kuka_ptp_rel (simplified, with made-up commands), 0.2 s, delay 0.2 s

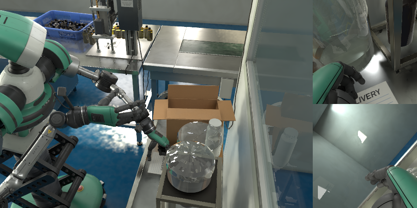R joints 48 58 -20 135 29 -45 135, 535 -121 1204, 49 87 5, 87 -50 2, 96, tips 15 -12 123, 21 106 124, 4 106 125, -13 107 122, -28 104 102. L joints 57 28 -60 88 36 -55 61, 604 22 763, -2 -37 -93, -100 0 2, 47, tips 15 -4 124, 15 -89 125, 6 -44 74, -10 -40 66, -21 -39 60. Torso joints 201. Camera 774 -823 1736, -16 78 -61, 98 20 -1

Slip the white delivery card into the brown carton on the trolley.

R: PTP_REL {A1 0.00, A2 0.00, A3 -0.01, A4 -0.05, A5 0.01, A6 0.04, A7 -0.02}
L: PTP_REL {A1 -0.67, A2 -0.36, A3 -0.20, A4 -1.05, A5 -0.55, A6 1.15, A7 -0.17}
L: GRIP(47.0)
